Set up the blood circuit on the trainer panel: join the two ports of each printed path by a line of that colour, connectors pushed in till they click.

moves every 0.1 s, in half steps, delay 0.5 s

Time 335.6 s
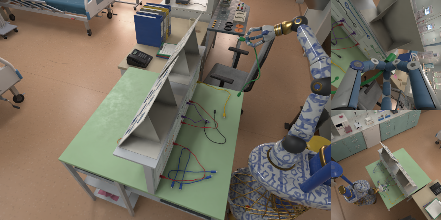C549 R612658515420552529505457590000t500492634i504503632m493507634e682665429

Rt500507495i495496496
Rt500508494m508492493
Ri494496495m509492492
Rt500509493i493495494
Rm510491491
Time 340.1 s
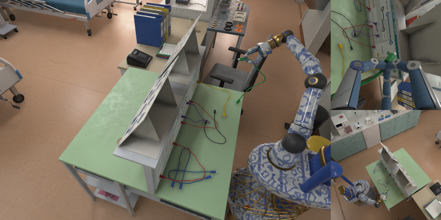C549 R623694522416552485456449574000t500492635i504503632m493507634e695683455

R463542546526524499500
R460538544525528497500
R459534541526528495500
R460532536525528494500
R458534535526530492500
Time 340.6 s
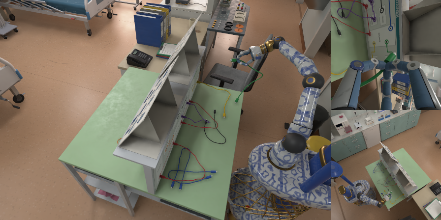C549 R615707538414550505467436569000t500492635i504503632m493507634e695685458

R457534537525530489500
R453536539523528488500
R449536542522526487500
R448536541517522487500
R446534540513518489500
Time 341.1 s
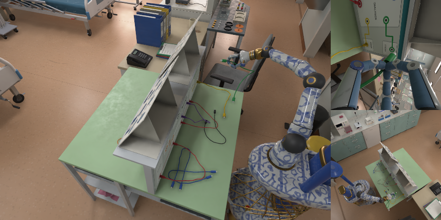C549 R604717549420549534478423560000t500492635i504503632m493507634e693682455

R446532535509512493500
R452528530e451526527
R459524526503502499500e466530529
R466520522503502499500e471526522
R479510511
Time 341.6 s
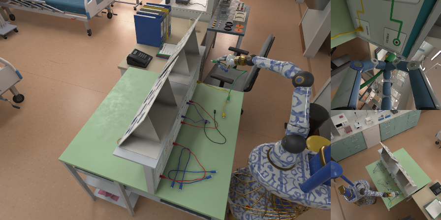C549 R591727561436548560482415549000t500492635i504503632m493507634e678681457

hold
hold
hold
hold
hold
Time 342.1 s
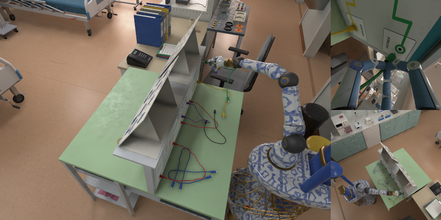C549 R579734568439547564481413546000t500492635i504503632m493507634e665688463

hold
hold
R496498500
R492496502
R490496501
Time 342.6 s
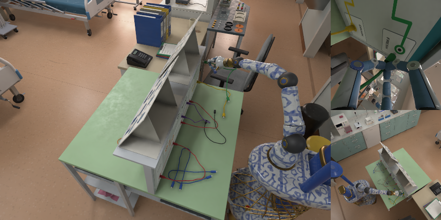C549 R579734568439547564482413546000t500492635i504503632m493507634e665688464

R490498501
R490496501e501508505
R492496502e501508505
R493496503502500501500
R491496499
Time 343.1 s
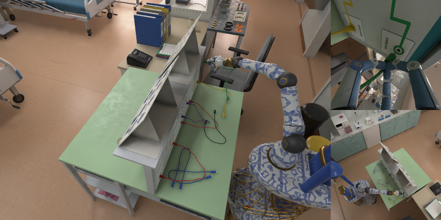C549 R578733568439547564482413546000t500492635i504503632m493507634e663688464

R493498500
R493498503
R492500502
R493500500e503508507
R496500502501498503500e513512513
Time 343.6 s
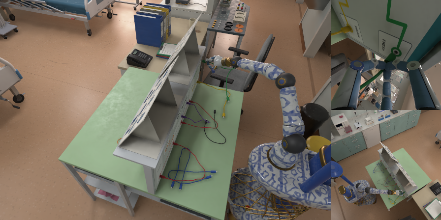C549 R576733569439546564482413546000t500492635i504503632m493507634e663690465

R498500503501494505500e515512514
R495500504501494505500
R493500503501496505500
R493500503503494507500
R492500502
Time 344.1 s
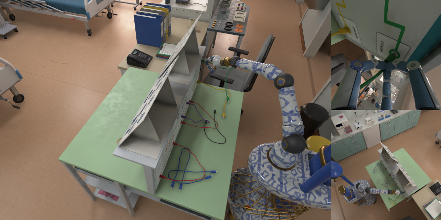C549 R574733569438546564483413546000t500492635i504503633m493507634e663692466

R500500500500500500500
R499500497500500500500
Rt500508495i496497496m507493494
R497500501
hold
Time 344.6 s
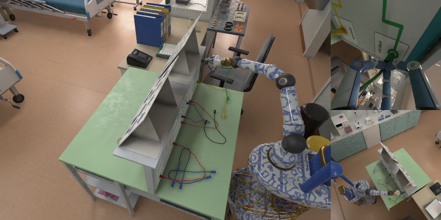C549 R574732570433542562485411543000t500492635i504503633m492507634e666694469

hold
hold
hold
R497502501502498501500
hold
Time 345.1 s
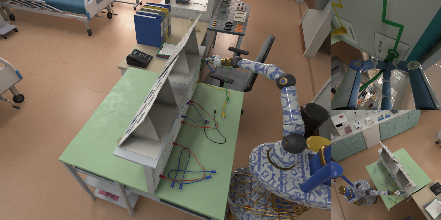C549 R574732570433542562485411543000t500492635i504503633m492507634e667694469

R495502504
R491500504
R486500503
R485502502
R482502503
R482502503
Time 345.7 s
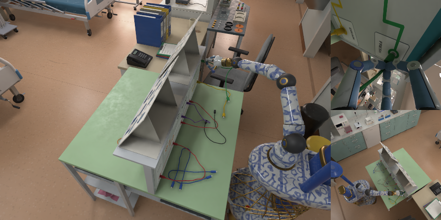C549 R574733570433541561485411543000t500492635i504503632m492507634e668695469

R482500503t500509494i494496496m509492493
R479500504i494496495m510492492
R476502504t500510494i493495495m511491492
R474504505t500511493m511491491
R472504504i492495495m512491491
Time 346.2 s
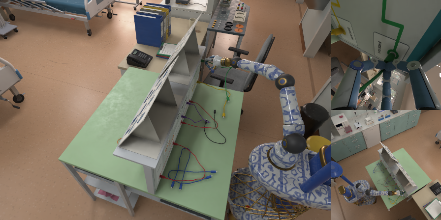C549 R573733571433541562485411543001t500491635i504503632m492507634e666696470

R469504505t500512492i492495494m513491490
R466504506
R464504506t500514491i492495494m515491489
R464504506t500515491i492495495m517491488
R461504507t500516491m517490488
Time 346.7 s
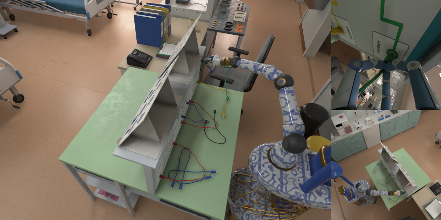C549 R572732572433541562485411543001t500490634i504502630m491507634e665697470

R493504503500500500500i491495495m518490487 B500500500
Ri491494494m518489486
R491504504t500517489i490493492
Ri489493492m519488484
Rt500517488i489492491m520487483
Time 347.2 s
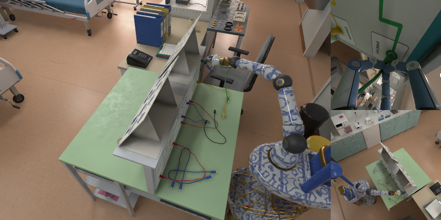C549 R571732572433541562485411543001t500489633i502501628m490506634e663697471

Rt500518488i488492490m520487482
Rt500518487m521486481
R492502502
R496502502
R496502500
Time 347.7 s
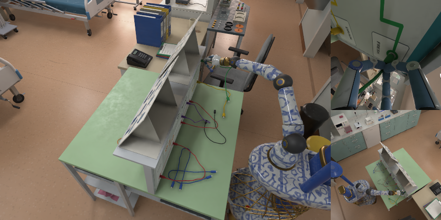C549 R572733572433541562485411543000t500490634i502502629m490507634e664697470

R495502497
R493502496m521486481
R491502495
R489500496
R487500499
R483500501i489493489
R480500502
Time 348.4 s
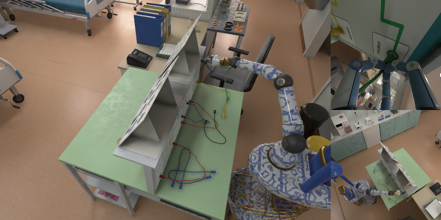C549 R572733571433541562485411543000t500491634i501502629m491507635e664696470

R477500503
R475500503
R472500504
R469500505
R466500506
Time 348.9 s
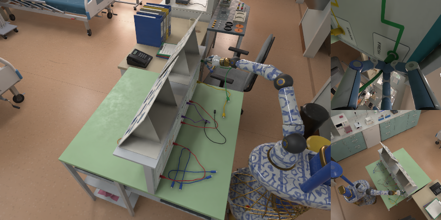C549 R572733571434541562485411543000t500491635i500501628m490507635e664696470

R464500506
R495504501500500500500 B500500500
hold
hold
hold
